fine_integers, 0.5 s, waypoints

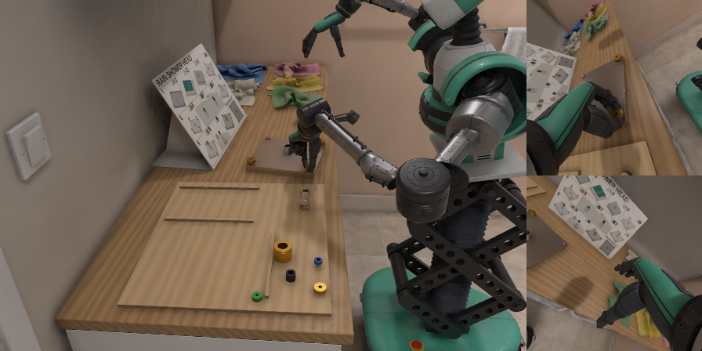R 399 -328 239, 0 0 -100, 100 0 0, 96, tips 15 -12 123, 21 106 124, 4 106 125, -13 107 122, -28 104 102. L 439 79 36, 0 1 -100, -19 98 1, 16, tips 17 -32 124, 24 -64 125, 5 -63 125, -10 -40 60, -21 -40 54. Base. Camera 446 1185 625, 10 -87 -49, -100 -10 -3
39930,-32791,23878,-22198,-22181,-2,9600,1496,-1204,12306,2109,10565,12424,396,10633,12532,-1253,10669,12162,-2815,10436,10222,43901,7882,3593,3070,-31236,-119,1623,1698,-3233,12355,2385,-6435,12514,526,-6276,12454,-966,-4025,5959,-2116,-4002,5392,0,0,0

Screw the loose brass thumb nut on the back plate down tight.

39963,-32772,23872,-22192,-22182,2,9600,1492,-1200,12307,2112,10562,12425,393,10631,12533,-1256,10666,12164,-2816,10434,10224,43966,7819,3579,8301,-30275,54,2038,1717,-3061,12354,2320,-6645,12500,523,-6447,12441,-958,-4036,6144,-2032,-4031,5454,-1,5,2
